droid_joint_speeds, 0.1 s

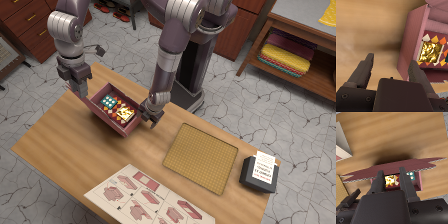R joints -29 62 -10 58 -7 51 24, 616 91 1103, 31 6 -95, 15 -99 -1, 29. L joints 15 32 61 66 52 17 -55, 476 248 880, 24 -18 -95, 14 -97 22, 70. Torso joints 815. Base. Camera 627 537 1656, -29 -29 -91, -73 68 1

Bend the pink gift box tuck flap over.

[-0.05, -0.39, 0.17, 0.62, -0.06, -0.39, 0.13, 0.69, 0.00, 0.03, -0.04, 0.00, -0.03, 0.00, 0.03, 0.26, -0.002, 0.000, 0.000, 0.00]
